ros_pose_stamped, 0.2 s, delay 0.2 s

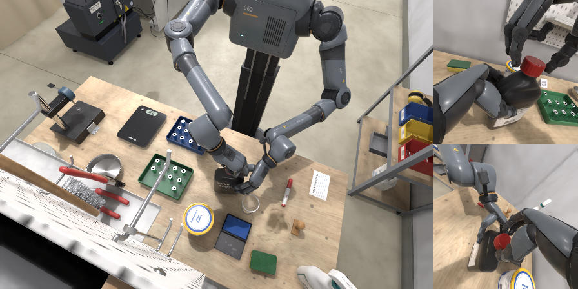R 640 96 227, 0 0 -100, 3 100 0, 47, tips 16 15 124, 26 78 125, 6 79 125, -13 40 67. L 635 119 129, 22 -76 -61, -96 -29 1, 50, tips 17 -11 124, 26 -78 125, 6 -78 125, -15 -74 121. Camera 964 148 943, -47 -17 -87, -40 92 4
right_pose: {position: {x: 0.6398, y: 0.0964, z: 0.2267}, orientation: {x: 0.016, y: 1.000, z: 0.001, w: 0.001}}
right_gripper: {position: 0.0472}
right_thumb: {thumb_x: 0.0164, thumb_y: 0.0148, thumb_z: 0.1237}
right_index: {index_x: 0.0264, index_y: 0.0784, index_z: 0.1249}
right_middle: {middle_x: 0.0056, middle_y: 0.0785, middle_z: 0.1245}
right_ring: {ring_x: -0.0131, ring_y: 0.0403, ring_z: 0.0665}
left_pose: {position: {x: 0.6348, y: 0.1192, z: 0.1290}, orientation: {x: 0.722, y: -0.535, z: 0.350, w: 0.265}}
left_gripper: {position: 0.0502}
left_thumb: {thumb_x: 0.0169, thumb_y: -0.0112, thumb_z: 0.1236}
left_index: {index_x: 0.0264, index_y: -0.0779, index_z: 0.1247}
left_middle: {middle_x: 0.0056, middle_y: -0.0780, middle_z: 0.1246}
left_ring: {ring_x: -0.0150, ring_y: -0.0740, ring_z: 0.1205}

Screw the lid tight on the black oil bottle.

right_pose: {position: {x: 0.6398, y: 0.0962, z: 0.2267}, orientation: {x: 0.016, y: 1.000, z: 0.001, w: 0.001}}
right_gripper: {position: 0.0377}
right_thumb: {thumb_x: 0.0164, thumb_y: 0.0198, thumb_z: 0.1237}
right_index: {index_x: 0.0259, index_y: 0.0732, index_z: 0.1249}
right_middle: {middle_x: 0.0056, middle_y: 0.0735, middle_z: 0.1245}
right_ring: {ring_x: -0.0132, ring_y: 0.0404, ring_z: 0.0664}
left_pose: {position: {x: 0.6348, y: 0.1191, z: 0.1292}, orientation: {x: 0.722, y: -0.535, z: 0.350, w: 0.264}}
left_gripper: {position: 0.0353}
left_thumb: {thumb_x: 0.0202, thumb_y: -0.0502, thumb_z: 0.1136}
left_index: {index_x: 0.0244, index_y: -0.0551, index_z: 0.1195}
left_middle: {middle_x: 0.0056, middle_y: -0.0654, middle_z: 0.1214}
left_ring: {ring_x: -0.0150, ring_y: -0.0682, ring_z: 0.1191}
